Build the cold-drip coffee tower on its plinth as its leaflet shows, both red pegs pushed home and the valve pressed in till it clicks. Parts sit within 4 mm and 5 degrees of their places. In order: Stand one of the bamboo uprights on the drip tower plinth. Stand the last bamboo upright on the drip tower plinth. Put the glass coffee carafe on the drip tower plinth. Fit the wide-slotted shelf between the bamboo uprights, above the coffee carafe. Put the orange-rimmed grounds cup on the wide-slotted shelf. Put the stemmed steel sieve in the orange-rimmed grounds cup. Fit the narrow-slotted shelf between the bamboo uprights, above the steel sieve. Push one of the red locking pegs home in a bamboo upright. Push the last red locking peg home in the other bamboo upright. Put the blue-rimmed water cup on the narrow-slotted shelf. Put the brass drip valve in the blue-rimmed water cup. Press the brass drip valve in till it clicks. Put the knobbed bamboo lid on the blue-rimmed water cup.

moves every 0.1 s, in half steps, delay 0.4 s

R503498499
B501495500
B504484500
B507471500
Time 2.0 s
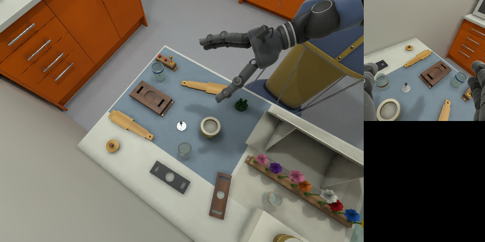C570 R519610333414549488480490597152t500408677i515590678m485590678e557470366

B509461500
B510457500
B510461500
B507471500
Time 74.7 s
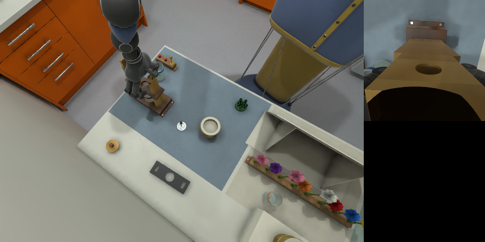C570 R456661350500600502444502417048t500463661i515534661m485534661e465531448

Rt500502500i500499500m500499500
Rt500499501i500501501m500501501
Rt500497504i500502504m500502504
Rt500497505i500504506m500504506
Rt500493508i500504507m500504507
Rt500493510i500505510m500505510
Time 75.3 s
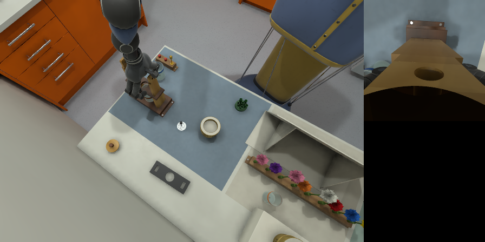C570 R456661350500600502444501417048t500463661i515534661m485534661e465531448

Rt500495507
Rt500498504i500505506m500505506
hold
Rt500502500
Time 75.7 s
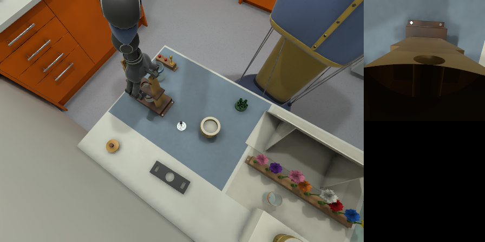C570 R456661350500600502444501417061t500456670i515539669m485540669e465531448

Rt500502499
Rt500500499
Rt500499500
hold
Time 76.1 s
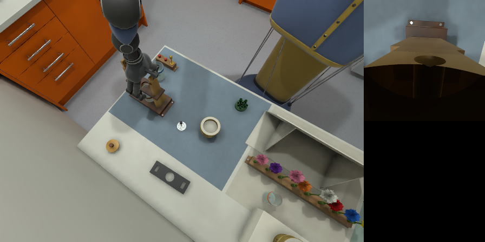C570 R456661350500600501444501417068t500454674i515544675m485544675e465531448

R503496499
R503494499
R503490499
R503490499
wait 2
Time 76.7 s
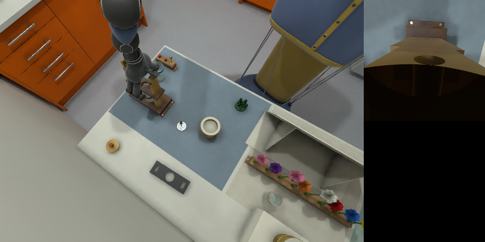C570 R456661350500600502444501417068t500454674i515544675m485544675e465531448

hold
R503482499
R504466500
R504444500
R504428500e512468511
